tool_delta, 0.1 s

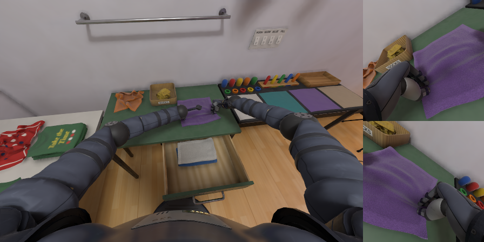R 224 639 587, -14 99 1, -22 -4 97, 5, tips 15 32 125, 22 50 126, 4 53 126, -12 51 122, -28 53 109. L 14 640 536, 13 99 8, 21 5 -98, 5, tips 16 -31 125, 22 -50 125, 4 -53 126, -13 -55 121, -28 -51 110. Base. Head 0 52. Camera 1458, 0 79 62, 100 0 0

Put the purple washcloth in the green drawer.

R498498505501500500495t500510497i499494498m500496500r500496500l500496500 L498501505499499500495t500491498i499505499m500502500r500506500l501502500 B500500500 E501500
